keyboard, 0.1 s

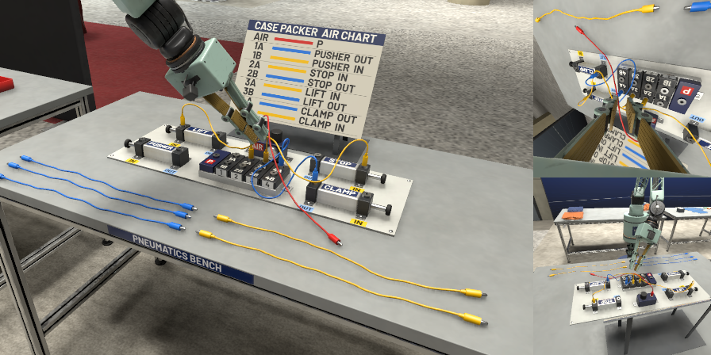R -15 419 962, 59 78 21, -75 43 49, 21. Camera 567, 1 49 87, 100 -3 0

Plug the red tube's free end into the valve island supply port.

> d6 f1 s8 k3 q2 j1
